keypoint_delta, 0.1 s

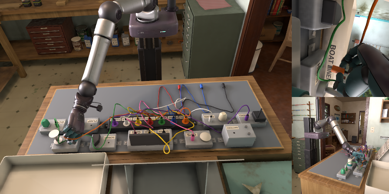R -386 733 542, -73 54 -43, 49 -4 -87, 2, tips 17 34 106, 19 58 108, 7 45 63, -10 42 56, -22 42 51. Base. Camera 1708, -4 68 73, 100 6 0

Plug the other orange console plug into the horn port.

R499502500502500496497500504t502515492i503485491r500501500l500500500 B500500500
